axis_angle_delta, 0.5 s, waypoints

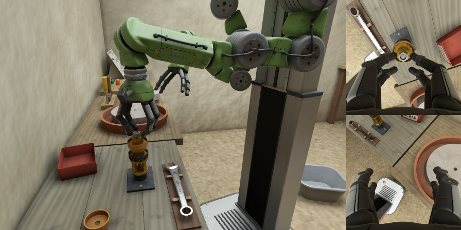R 328 -192 185, 46 35 -82, 50 -86 -9, 126, tips 18 -74 147, 18 74 147, -18 74 147, -18 -74 147. L 548 110 161, 0 0 -100, 78 -63 0, 27, tips 18 22 147, 18 -21 147, -18 -21 146, -18 21 146. Base. Camera 670 680 425, -35 -87 -36, -93 37 -1

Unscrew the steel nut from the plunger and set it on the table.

right position: 0.0 0.0 0.0; rotation: 0.85 -0.47 -0.24 0.1
left position: -0.7 1.4 0.1; rotation: 0.00 0.00 -1.00 52.4; gripper: 1.6; thumb: 0.0 -0.5 0.0; index: 0.0 0.6 -0.1; middle: 0.0 0.4 0.0; ring: 0.0 -0.4 0.0
base: 0.0 0.0 0.0
